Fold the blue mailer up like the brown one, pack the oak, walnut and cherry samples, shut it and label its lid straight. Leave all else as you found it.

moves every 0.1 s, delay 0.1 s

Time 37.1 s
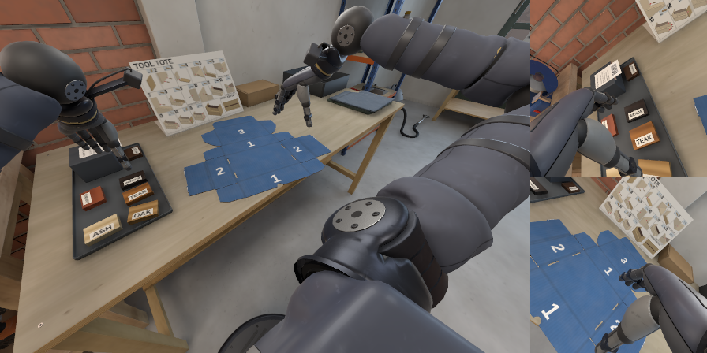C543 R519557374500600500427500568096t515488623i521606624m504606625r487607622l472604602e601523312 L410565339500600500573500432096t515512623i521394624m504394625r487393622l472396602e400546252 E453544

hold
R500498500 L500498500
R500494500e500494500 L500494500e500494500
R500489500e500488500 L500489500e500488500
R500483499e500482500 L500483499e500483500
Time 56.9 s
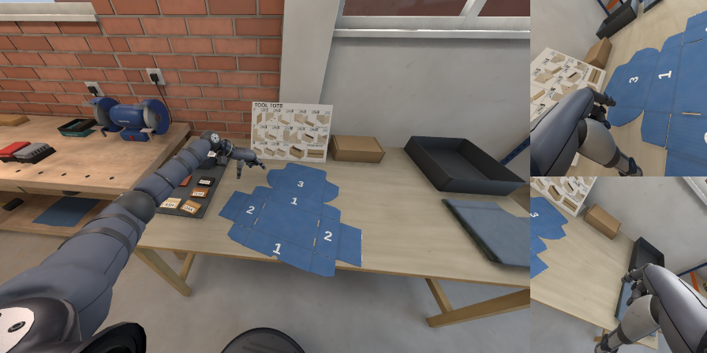C543 R633557288500600500519500598072t515488623i515605624m506543574r490540568l479539560e622523186 L485627394517598505406517469072t515512623i515395624m506457575r490460566l479461560e419589317 E511543

R503510510501495501500e511515509
R504514514501493502500
R503517518501491502500
R502522522501490502500e517525521
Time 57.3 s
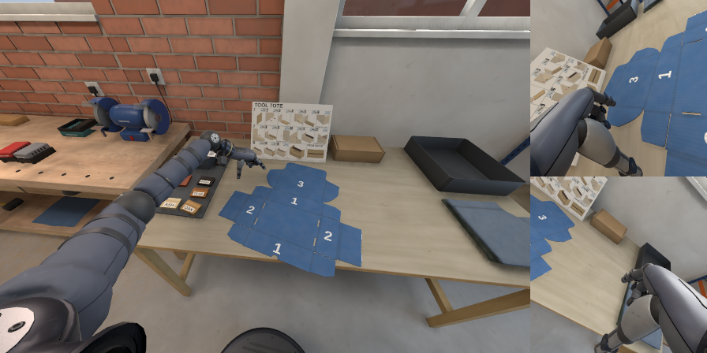C543 R634563294497600501509499600072t515488623i515605624m506543574r490540567l479539560e627530192 L485626394517598505406517469072t515512623i515395624m506457575r490460566l479461560e419589317 E511543

R500526526502488502500e518532524
R498530529502486502500e517534529
R495534532502485502500e515535532
R491537536502484502500e513539537
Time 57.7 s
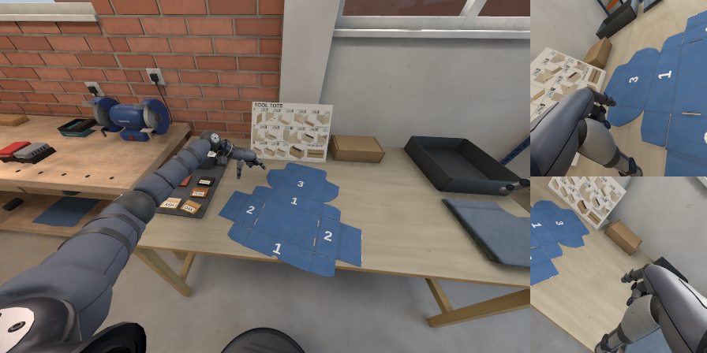C543 R633576306494600502489497599072t515488623i515605624m506543574r490540567l479539560e635545204 L485626394516598505406517469072t515512623i515395624m506457575r490460566l479461560e418589317 E511543

R485539538503483502500
R479542539503483501500
R474542540503482501500e501539544 L500500500
R468542540503482501500
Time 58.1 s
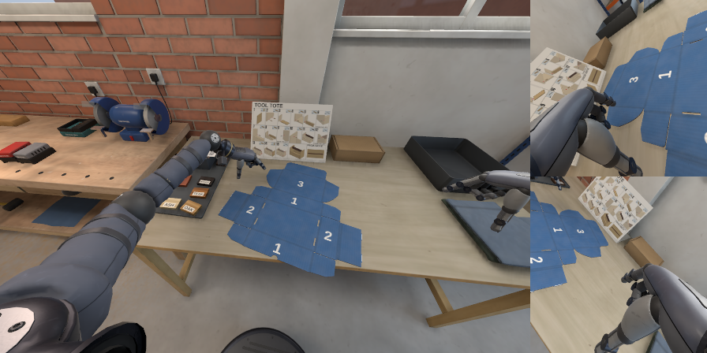C543 R625594323490599504464493593072t515488623i515605624m506543574r490540567l479539560e637562222 L485626394516598505406517469072t515512623i515395624m506457575r490460566l479461560e418589317 E511543

R463540539503482501500
R458539537503482501500
R455536534504482500500
R454533531504482500500
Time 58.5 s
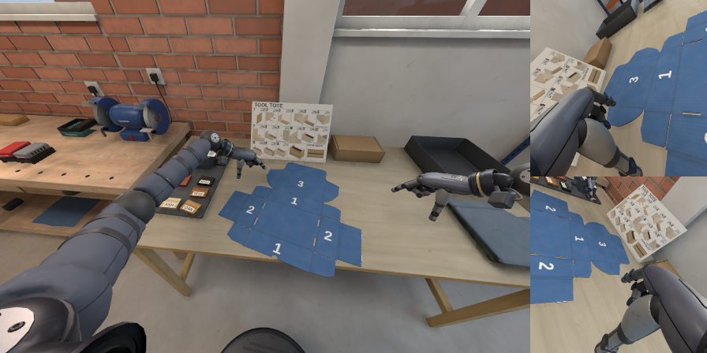C543 R607610339487599505440488579072t515488623i515605624m506543574r490540567l479539560e633577242 L485626394516598505406517469072t515512623i515395624m506457575r490460566l479461560e418589317 E511543

R454529527504484500500
R455525523504485500500
R458521519504486500500
R462517515503488500500
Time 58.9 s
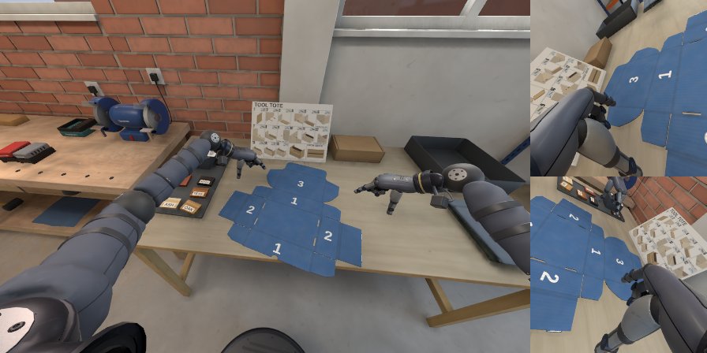C543 R588621350486599507423485562072t515488623i515605624m506543574r490540567l479539560e624587256 L485626394516598505406517469072t515512623i515395624m506457575r490460566l479461560e419589317 E511543

R468513512503491500500
R475510509503493500500
R483507505502495500500
R491503502
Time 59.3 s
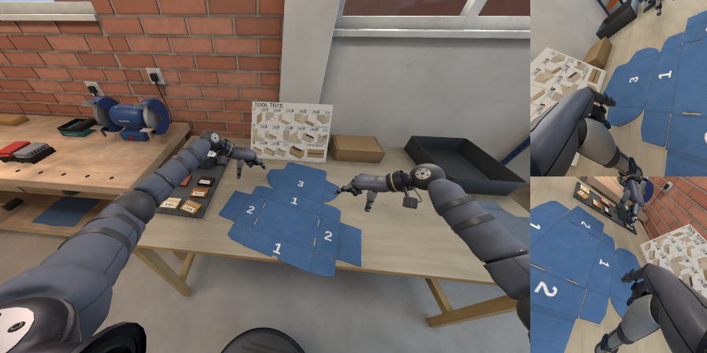C543 R577626354485598509417483553072t515488623i515605624m506543574r490540567l479539560e618591263 L485626394516598505406517469072t515512623i515395624m506457575r490460566l479461560e419589317 E511543

hold
hold
hold
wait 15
R499504500t500507502i500487502 L501504500t500493502i500513502
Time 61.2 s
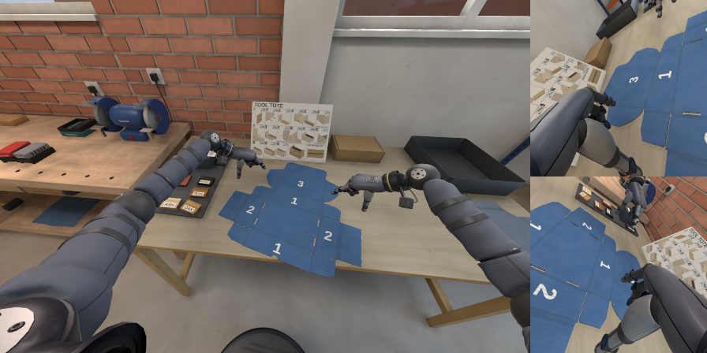C543 R576626354485598509417482552072t515488623i515605624m506543574r490540567l479539560e618591263 L485626394517598505406517469072t515512623i515395624m506457575r490460566l479461560e419589317 E511543

R499509501t500512501i500483498 L501508500t500488501i500517498
R500511501t500511501i500484496 L501511500t500489501i500516496
R500510502t500510499i500488487 L502511501t500490499i500512487
R500510502t500509495i501488485 L502510500t500491495i501512485
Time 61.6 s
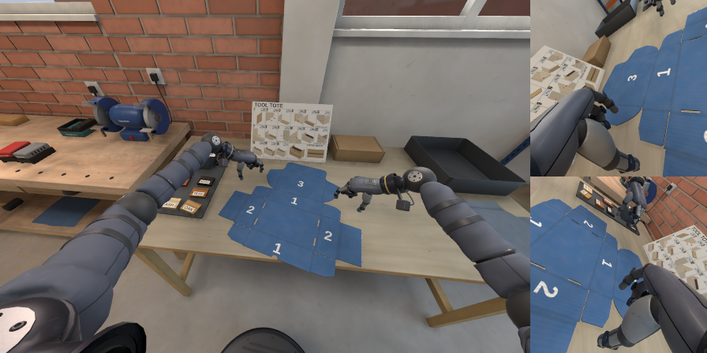C543 R576630355485598509417482552049t515500624i515585620m506543574r490540567l479539560e617593263 L486630394517598505406517469049t515500624i515415620m506457575r490460566l479461560e420590317 E511543

R499510501t500511488i501489488 L502510500t500489489i501511488
R499510501t500512483i501490494 L501510500t500488483i501510494
R499510501t501511486i501493498 L501510501t501490486i501507498
R500510501t501512492i501495500 L501510501t501489492i501505500
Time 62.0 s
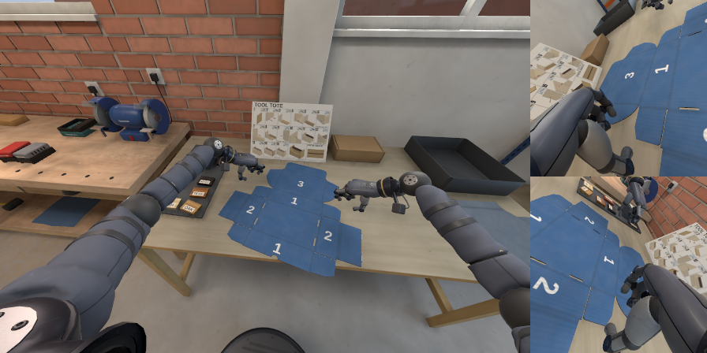C543 R576635355485598509417482552028t516515609i517572608m506543574r490540567l479539560e616594263 L486635395516598505406517469028t516485609i517428608m506457575r490460566l479461560e421592316 E511543

R500510501t500502499i501497499 L502510500t500496500i500502500
R500510501t500508498i501490497m500500498r500500498l500501498 L502510500t500492498i501509497m500500497r500500498l500499498
R499510501t501502500i499500500m500501500r500500499l500501500 L501510500t500497499i500501500m500500499r500499500l500499500
R499510501t501503499i500502501l500500501 L501510500r500500501
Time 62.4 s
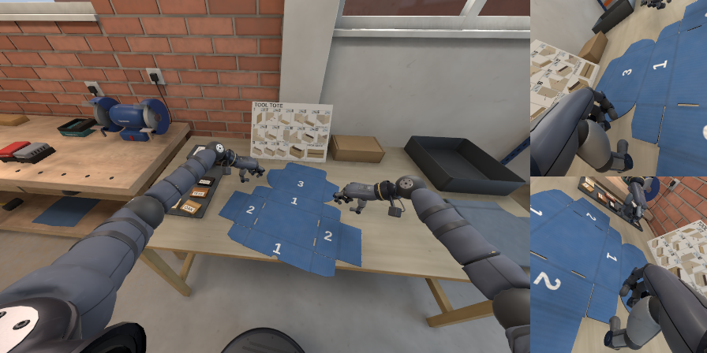C543 R576639356485598509417482552016t516523606i518565606m506543573r490540565l479540559e614596264 L487639395516598505406517469016t516477606i518435606m506457573r490460565l479461559e423593316 E511543

R499510501i499504501m500500501r500500501l500499501 L501510501i499497501r500500501l500500501
R500511501t500501500i500502501 L502510501t501499500i500498500m500500501
R500511501 L502510500i500499500
R500510501 L502510500
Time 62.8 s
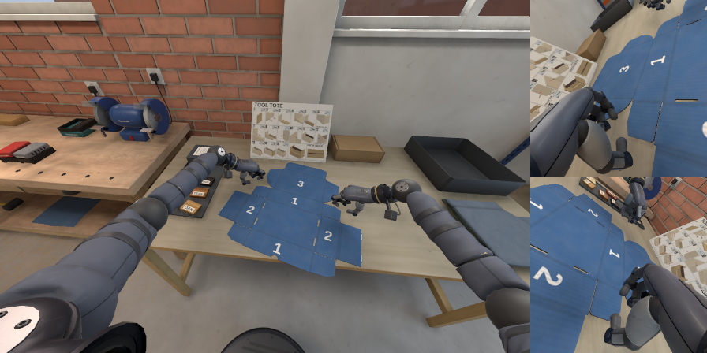C543 R575644356485598509417482552018t517524606i517569608m506543574r490540566l478539560e613598264 L488644395517598505406517469017t517476606i517431607m506457574r490460566l479461560e425595316 E511543

R499509501 L501510500
R499510501 L501510500
R499510501 L501511500
R500510502 L502510501
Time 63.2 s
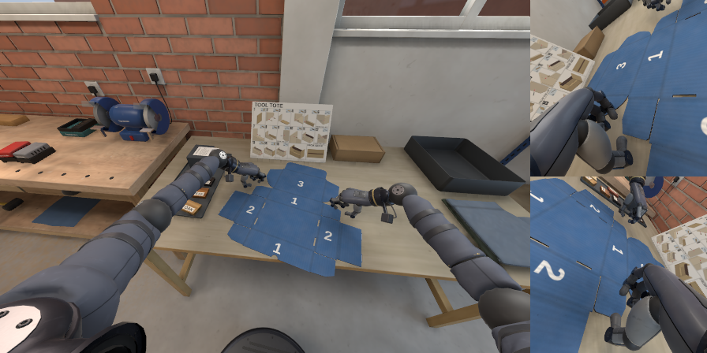C543 R575648357485598509417482552017t517524606i517570608m506543574r490540566l478539560e611599265 L488648395517598505406517469017t517476606i517431607m506457574r490460566l479461560e428596316 E511543

R500510502 L501510501
R499509501 L501508500
R499507500 L501507499
R499507499 L501506500
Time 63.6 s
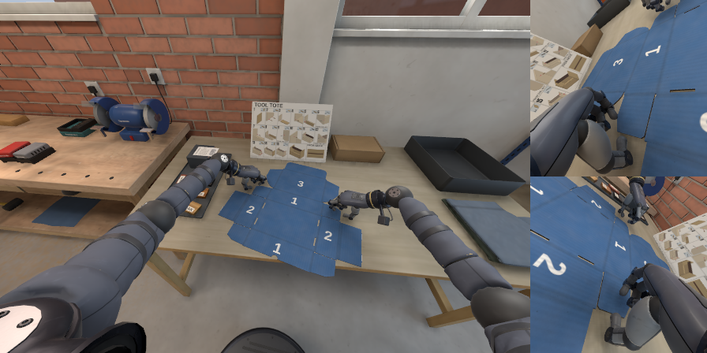C543 R575652358485598509417482552017t517524606i517570608m506543574r490540566l478539560e610601265 L489652395517598505406517469017t517476606i517431607m506457574r490460566l479461560e430597316 E511543

R499507500 L501507500
R499506500 L501507500
R500505500 L500506499
R500506500 L500505499
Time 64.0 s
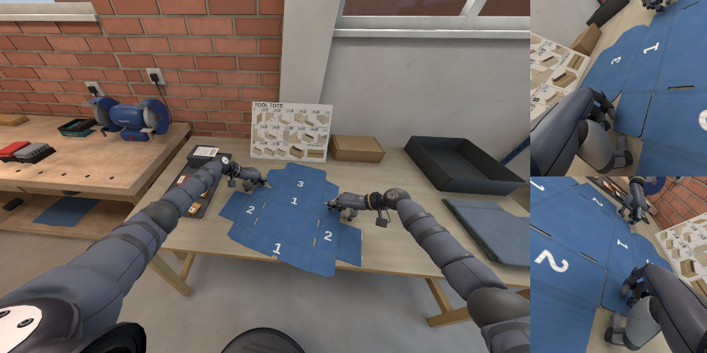C543 R575654358485598509417482552017t517525606i517570608m506543574r490540566l478539560e609602266 L489654396517598506407518469016t517475606i517431607m506457574r490460566l479461560e431598316 E511543

Lt500501501
hold
Rt500499502
R499505500
R497504495 L498504495
R495504490 L495503490t501501502e483504493
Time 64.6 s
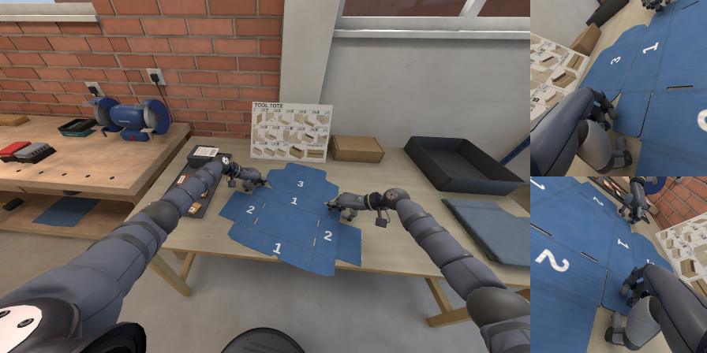C543 R575654358486599510417483552017t516525606i517570608m506543574r490540566l478539560e609602265 L489654395516598506406517469016t516475606i517431607m506457574r490460566l479461560e430598316 E511543

R494503486 L493503486
R494502485500499500500t503498502 L493502484500501500500
R496502489500497500500 L494502480500505500500t502503501
R499503494500496501500 L495502478499510499500
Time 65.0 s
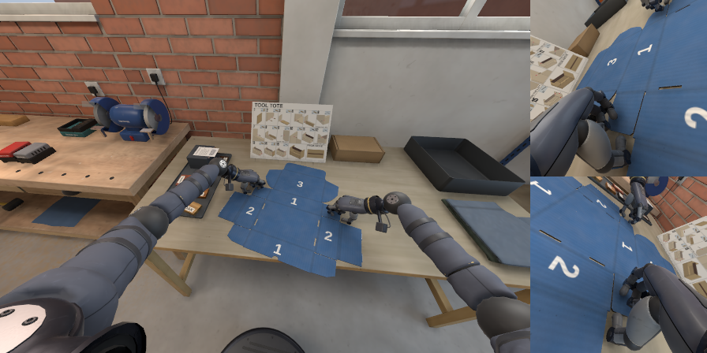C543 R573654353486599510416483551017t516525606i517570608m506543574r490540566l478539560e611602261 L487654390516599506406517471015t516474607i517431607m506457574r490460566l479461560e422600312 E511543

R500503497499495501500t503498502 L495503478499512499500
R500503498499494501500t503497501 L495503477499512500500t501503501
R500503497500494500500 L494503476499512500500
R501503497500494500500 L494503476500512500500
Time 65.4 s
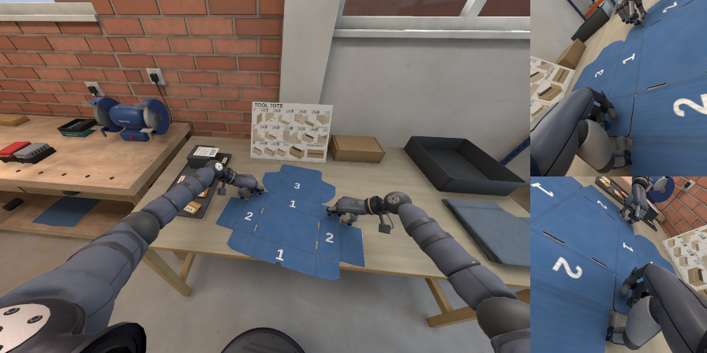C543 R572654352485598508412483545016t517525606i517570608m506543574r490540566l478539560e611602262 L485654380517599503402517487016t517475606i517431607m506457574r490460566l479461560e418601309 E511543

R500503497499494500500 L495503476500512500500
R500503500499495501500t501496502 L496503480499512500500
R503503510500497501500 L500503497
R505503518500499500500 L503503513499503500500t502502501
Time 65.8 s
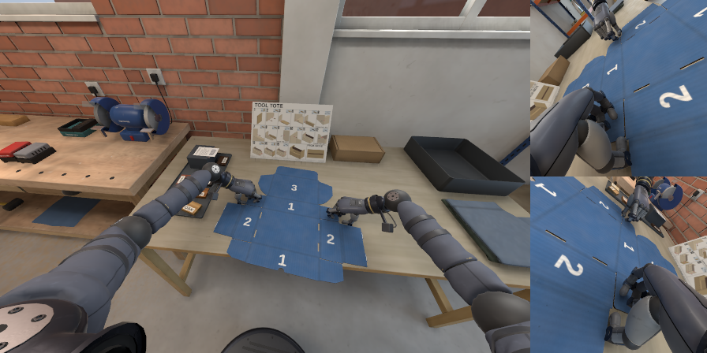C543 R573654352484598507409483538017t519524606i517570608m506543574r490540566l478539560e609601266 L483654372517599500401517503017t517476606i517431607m506457574r490460566l479461560e416602308 E511543

R504504516 L503503514
Rt498498501 L502503507
Rt497498501 Lt499501501
Lt498501501
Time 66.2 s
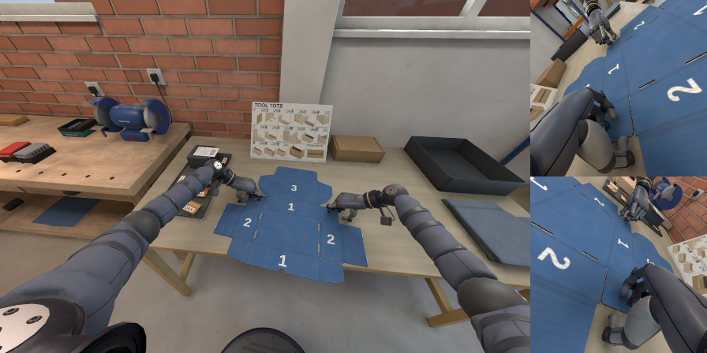C543 R574654356484599507409483538018t520523607i517570608m506543574r490540566l478539560e606601270 L484654376517599499402517504018t519477606i517431607m506457574r490460566l479461560e420601311 E511543

R500504501t497499501 Lt498501501
R498504502t497499501 L502503502t497500501
R495504502t497499501 L504503502
R493504502t497499501e500499501 L505503502500501499500t497500501
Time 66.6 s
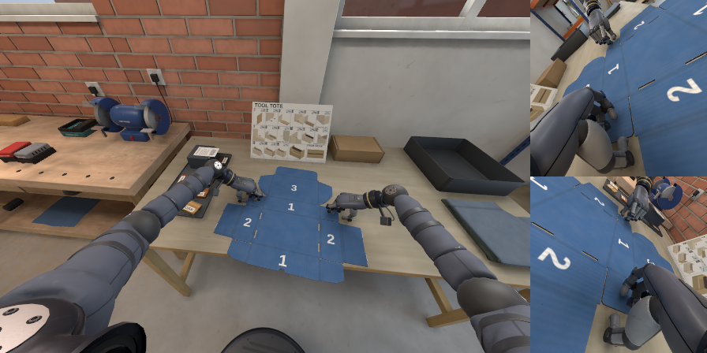C543 R573654357485599507409483538019t517523607i517570608m506543574r490540566l478539560e606601270 L485654376517599500401517504018t518477607i517431607m506457574r490460566l479461560e420600311 E511543

R492504502t498500501 L505502502
R492504502500501501500 L504499501
R491503502 L503495501t499499500
R492500501t501502500 L503491500
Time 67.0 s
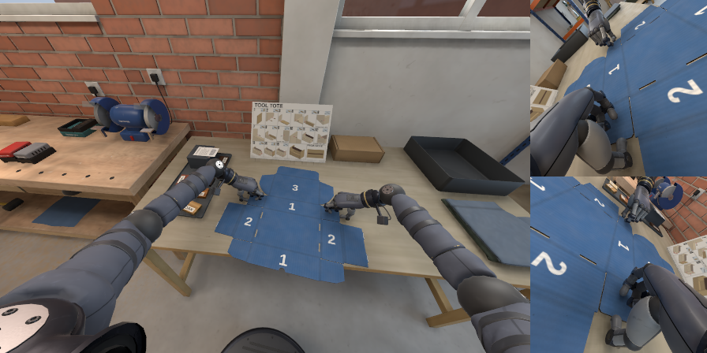C543 R571654357485599507409483539020t515522607i517570608m506543574r490540566l478539560e606600270 L486653377517599500402517505019t516478608i517431607m506457574r490460566l479461560e421600312 E511543

R493496501 L504488500
R493492501t502504499 L506487499t501496498
R493488501t502505498 L508486498
R493486501 L510486497t502495497e498494503
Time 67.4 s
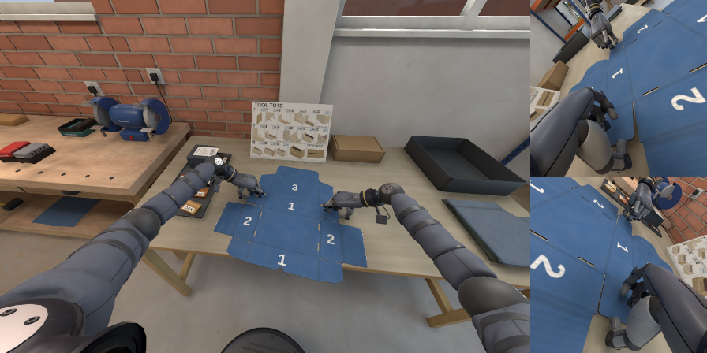C543 R570651357485599507409483539022t515520609i517570608m506543574r490540566l478539560e607599270 L486649376517599500402517505020t515479608i517431607m506457574r490460566l479461560e420599311 E511543

R492486501t503508496 L511486497t502494497
R489486502 L514486496t503493497
R487486502t503509496 L516487495
R485486503 L519488495499499499500
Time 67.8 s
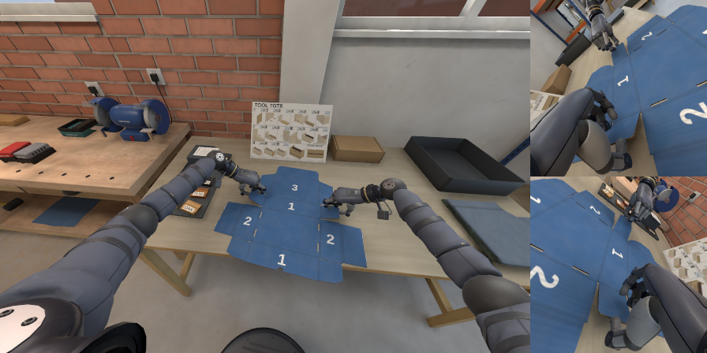C543 R568645358484599507409483539021t515521607i517570608m506543574r490540566l478539560e608598271 L490642376517599500402517505018t516477605i517431607m506457574r490460566l479461560e419596313 E511543

R483488503t504507498 L521490495499497499500t503495499
R480489504500501501500 L523493496500493498500
R477490505500503501500 L525496496500490496500
R475491506500507502500t502503501 L526500496500488496500t501500502
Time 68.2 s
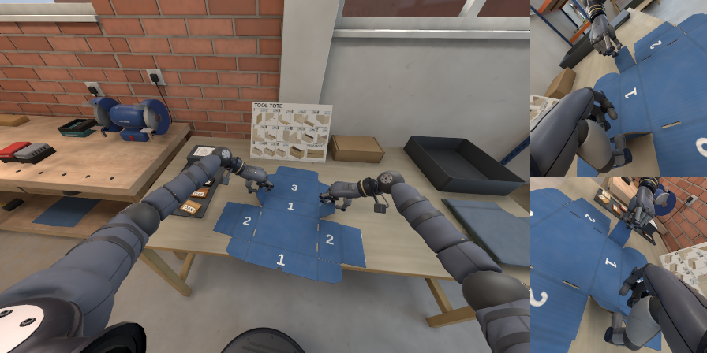C543 R562639359484598508410482540016t517526603i517570608m506543574r490540566l478539560e607597272 L498637374519598501402519498012t518471603i517431607m506457574r490460566l479461560e420598313 E511543

R474495507501510503500 L526503496500487496500t500502503
R474500507502512504500t501500502 L524509497500486495500t499504504
R475504507502513504500t501498503 L523515497501486495500t499504504
R477510507502514504500t500496504 L521518497501486495500t499504503
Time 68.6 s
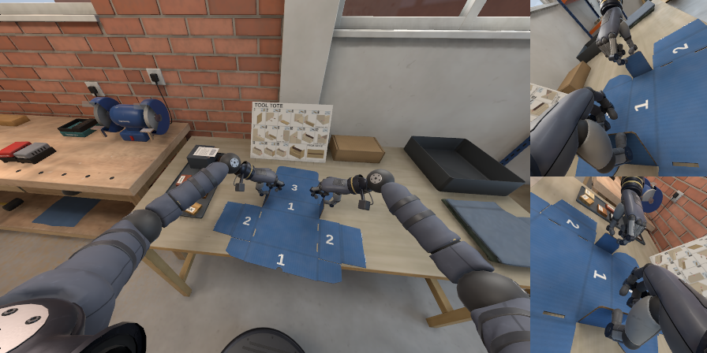C543 R552636363481597512418477552012t519530603i517570608m506543574r490540566l478539560e605600272 L509639373525597505405525479014t518473606i517431607m506457574r490460566l479461560e421603309 E511543

R478515507503514504500t500495504e495511494 L520518497502486495500t499503502
R479517506503514504500t499496503 L517520497501490497500
R481518505503514503500t499497502 L514519497501496499500t499502500
R484520504503510502500t499497501 L505506499t499501500
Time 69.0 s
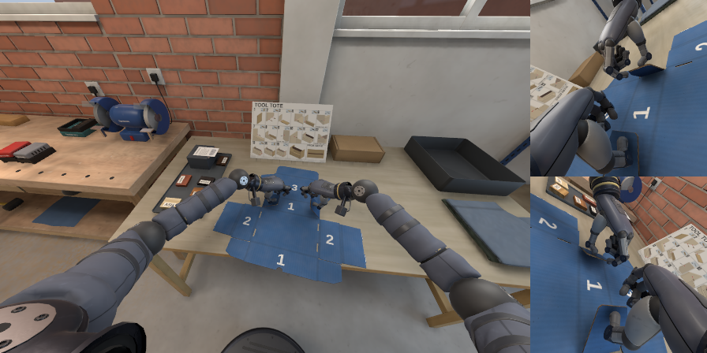C543 R543642366479596520431472567017t518525607i517570608m506543574r490540566l478539560e602605269 L517647372528595511412530465017t517476608i517431607m506457574r490460566l479461560e424608306 E511543

R487519503 L495491501500501500500
R495506501t499499500 L488483502500504501500t500500499
R505491499500499500500 L486483502499507502500t500499499e490486508
R511483497499496499500t499501499 L487483502499508502500
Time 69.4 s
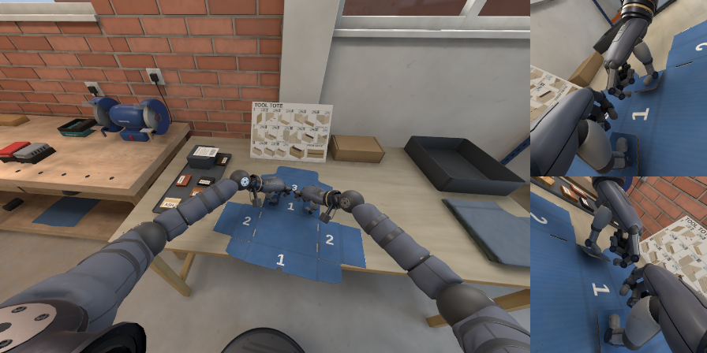C543 R539647367479595523436469570019t517523608i517570608m506543574r490540566l478539560e601607269 L515643372528596510410530468018t517477607i517431607m506457574r490460566l479461560e422605307 E511543

R513483496499493498500 L488481501499508502500t499503499i499495500
R512483496498492498500 L489469497500506501500t499511505i498487506
R511481496498492498500t500497500i499504500 L488457491502503499500t498513508i499488508
R507469495498494499500t499489504i498512505 L486463478506504495500i499491507
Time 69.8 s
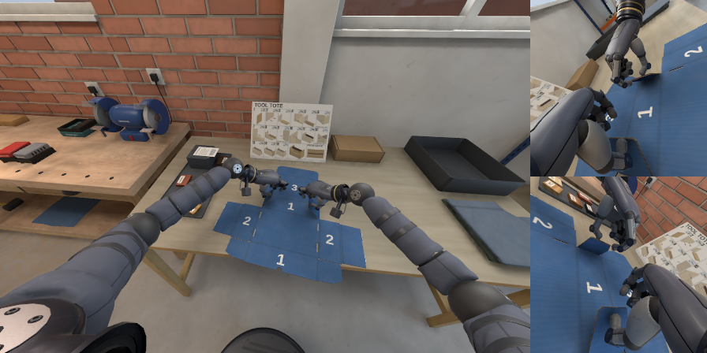C543 R544640365480596519429473565019t516523607i517570608m506543574r490540566l478539560e605602270 L510632371527596507407528477028t516483609i516423611m506457574r490460566l479461560e416599309 E511543

R502459492499496499500t498486508i498512507 L486475467510506491500i500496504
R495464485498493496500t498489508i499510507 L487489462512507489500t499502502
R488478478497488493500 L488497463513507489500t500501501
R484492476496486492500i500502502 L488502464514508489500
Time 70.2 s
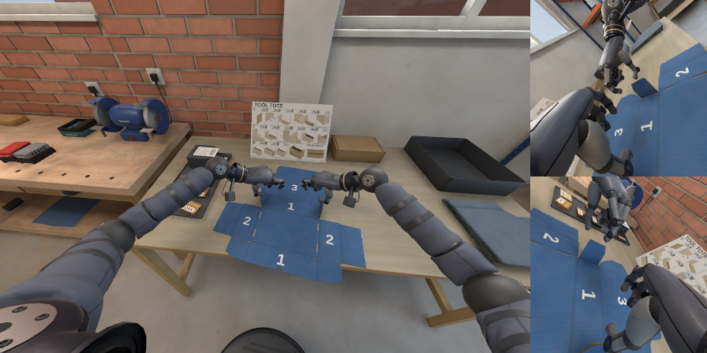C543 R544626360482597514421477557039t515510615i515583615m506543574r490540566l478539560e608595272 L504623358540590519410542490039t514490615i515416617m506457574r490460566l479461560e402603298 E511543

R483501475495486492500 L489502465514508489500t501500500
R482506475495485492500t501500500 L489502465513507489500
R482508475495485492500 L489502464513508488500
R483517476496486493500 L489503464513508488500
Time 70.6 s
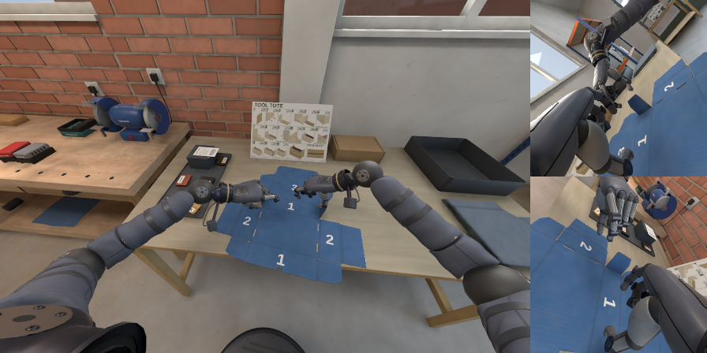C543 R537626349492600505409491540040t515509616i515584617m506543574r490540566l478539560e607594275 L500623343556577531418556510039t515490615i515416617m506457574r490460566l479461560e392607281 E511543

R485528479496487493500 L489503465513508489500
R491540487497492496500e492510500 L490504464514508489500
R496545495 L490507462514507489500
R500541499500500500500 L492514458512506490500e503513450
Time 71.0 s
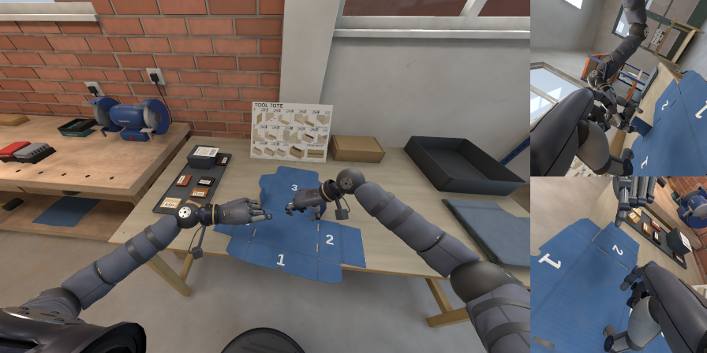C543 R532640341500600500403500526040t515509616i515584617m506543574r490540566l478539560e603598275 L496623328572559537431565531039t515490615i515416617m506457574r490460566l479461560e391614261 E511543

R500532499 L494522454509506492500
R500521500 L498529455506504496500
R500514500 L501535458
R500510500 L502537459
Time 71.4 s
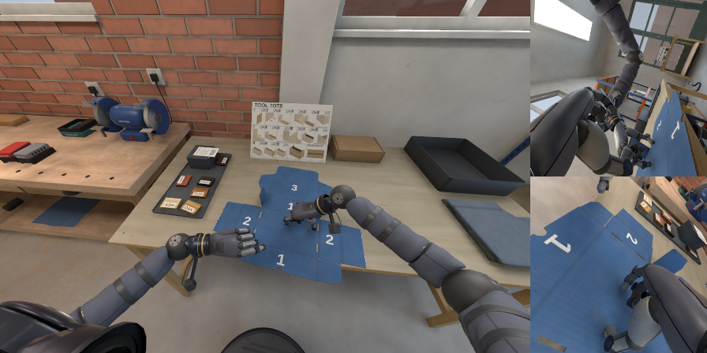C543 R532652341500600500403500526040t516509616i515584617m506543574r490540566l478539560e601602274 L494633310579547539439567542039t515490615i515416617m506457574r490460566l479461560e393618241 E511543

R501513500 L502536462e506500467
R501513500t499501500 L502523478e503499482
L501508494e500500495
Le499500501
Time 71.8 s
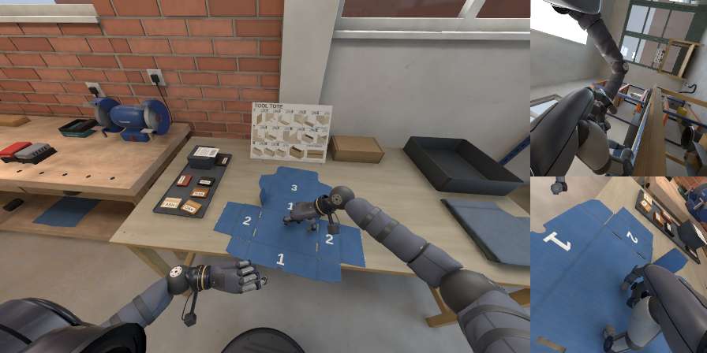C543 R532652343500600501404500526040t516509615i515584616m506543574r490540566l478539560e601602275 L495645297579547539439567543039t515490615i515416617m506457574r490460566l479461560e395618233 E511543

hold
Rt498501501
hold
Rt498502501 L500501504
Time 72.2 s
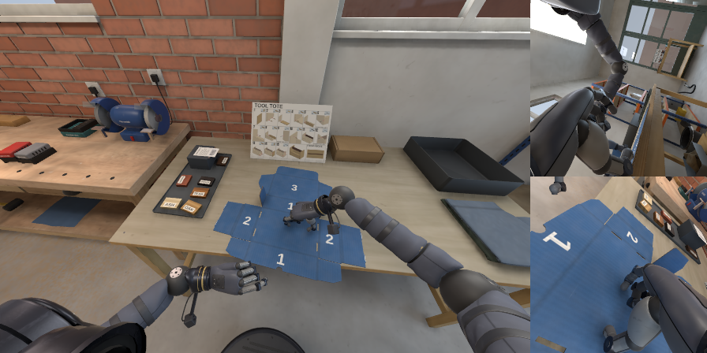C543 R532652342500600501404500526041t516509615i515584616m506543574r490540566l478539560e601602275 L494644297579547539439567543039t515490615i515416617m506457574r490460566l479461560e395618233 E511543

L500501505
Rt497502501
hold
hold
L498516510500501500500
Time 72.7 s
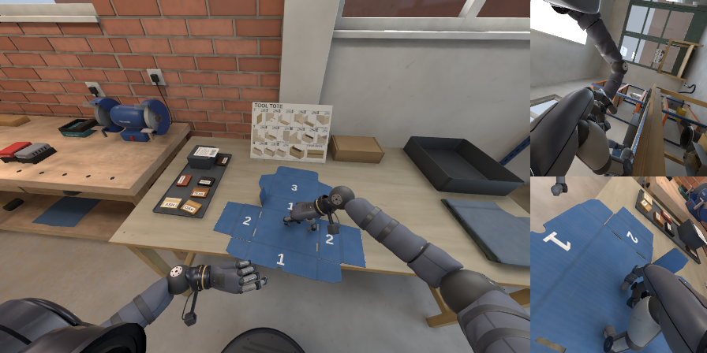C543 R532652342500600501404500526041t516509615i515584616m506543574r490540566l478539560e601602275 L494645298579547539439567543039t515490615i515416617m506457574r490460566l479461560e395618233 E511543

R501513500 L496529519500503500500
L500521527
Rt497503502 L506505529499501500500e508509525
L513490519e503504519
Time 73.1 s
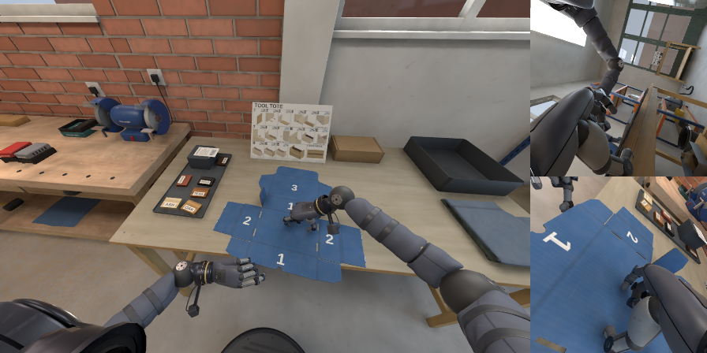C543 R532652342501600501404500527041t516508615i515584616m506543574r490540566l478539560e601602275 L494652306580547537441567545039t515490615i515416617m506457574r490460566l479461560e400623241 E511543

L518480507e500501510
L523476502e501501508
Ri500501501 L526476503t498500500e503503511
Rt497504501i500501501 L528477505e506504514
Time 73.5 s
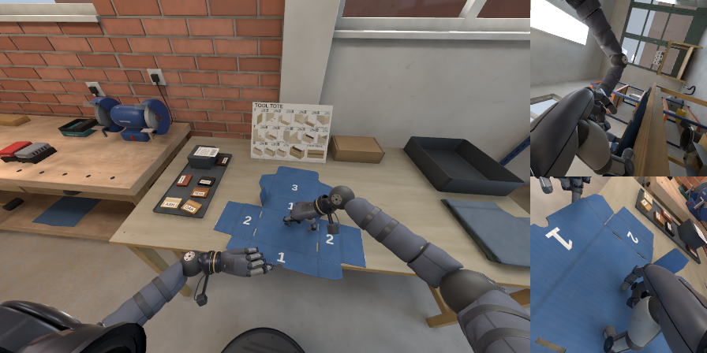C543 R532652343501600501404501527041t515508615i515584616m506543574r490540566l478539560e601602275 L502644308580547536440567544040t517491615i515416617m506457574r490460566l479461560e401624245 E511543

R502513499 L528479508t496499500e508505519
L524480515e508504523
Rt497504501 L518481521t496498500e508504526
Rt497504501i501501501 L513486528t496498500e510503528
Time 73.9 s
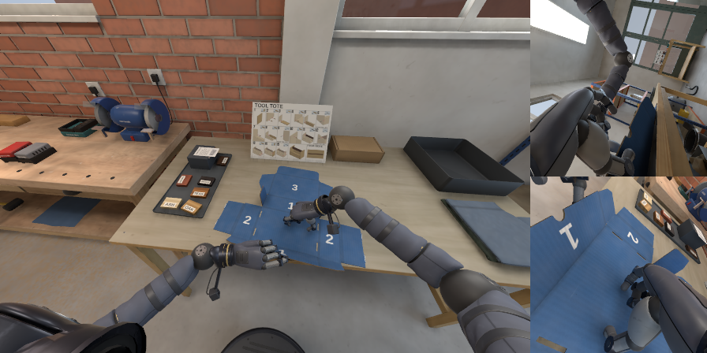C543 R532652342501600501404500527040t515509615i514584616m506543574r490540566l478539560e601602275 L512636312580547536440567544040t517492616i515416617m506457574r490460566l479461560e404626254 E511543

L510491533e512503528
L509497533t495498500e514503525
Rt497504501 L508503529t495499499e514504520
L506507525t495499499e514504515
